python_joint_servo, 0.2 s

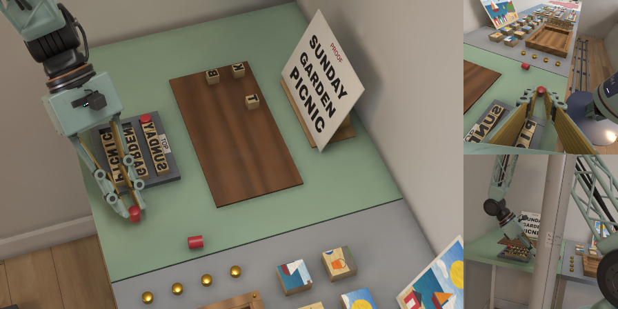R joints -53 40 120 -40 59 162, 484 291 44, 17 -69 -71, -97 -24 0, 20. Torso joints 16. Camera 397 -495 1274, 20 55 -81, 94 -33 1
arm.servo_j([-0.922, 0.704, 2.094, -0.700, 1.028, 2.833])
arm.gripper.move(0.020)
torso.move(0.016)

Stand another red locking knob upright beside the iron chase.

arm.servo_j([-0.923, 0.715, 2.097, -0.708, 1.016, 2.849])
arm.gripper.move(0.010)
